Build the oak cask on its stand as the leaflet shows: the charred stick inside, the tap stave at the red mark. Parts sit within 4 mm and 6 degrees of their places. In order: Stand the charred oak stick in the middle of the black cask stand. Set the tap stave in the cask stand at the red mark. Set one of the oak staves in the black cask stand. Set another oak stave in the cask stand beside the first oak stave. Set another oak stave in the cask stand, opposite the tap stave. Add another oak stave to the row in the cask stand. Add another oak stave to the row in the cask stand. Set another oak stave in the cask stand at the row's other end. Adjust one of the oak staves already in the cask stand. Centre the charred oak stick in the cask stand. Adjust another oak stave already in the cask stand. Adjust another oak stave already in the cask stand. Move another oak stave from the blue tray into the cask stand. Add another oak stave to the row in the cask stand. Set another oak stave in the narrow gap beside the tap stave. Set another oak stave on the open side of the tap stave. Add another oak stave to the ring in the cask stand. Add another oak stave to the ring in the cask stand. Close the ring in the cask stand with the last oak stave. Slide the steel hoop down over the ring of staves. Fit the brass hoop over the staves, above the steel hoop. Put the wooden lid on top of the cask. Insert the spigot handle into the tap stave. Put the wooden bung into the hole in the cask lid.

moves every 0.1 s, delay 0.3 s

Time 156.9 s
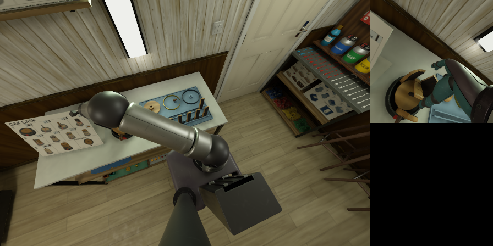C564 R381672353500600500475500597096t515488623i524606624m506606625r490540566l479539559e455568294

hold
hold
hold
hold
R502499499
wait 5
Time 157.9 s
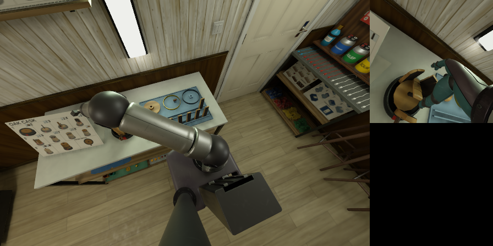C564 R381673354500600500476500597096t515488623i524606624m506606625r490540566l479539559e454568294

R502507500
R502515499
R502523499
R502525499
R502524499
R501522500
R501516502
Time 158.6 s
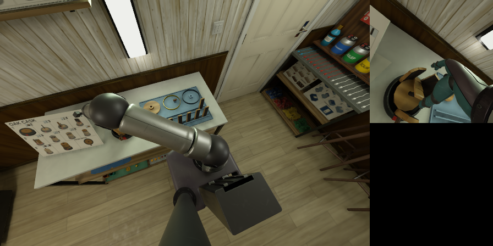C564 R382677353500600500476500597096t515488623i524606624m506606625r490540566l479539559e453571294

R500510506
R499503509
R499497510
R499494510
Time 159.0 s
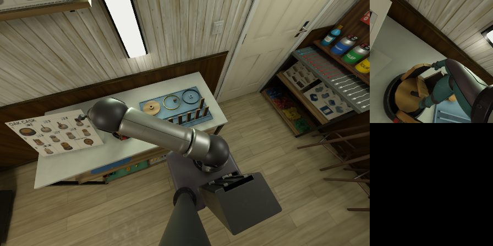C564 R382685354500600500476500597096t515488623i524606624m506606625r490540566l479539559e451576294

R499493509
R499492509
R499493509t499510502i500495501m500495500
R499494510t500511502
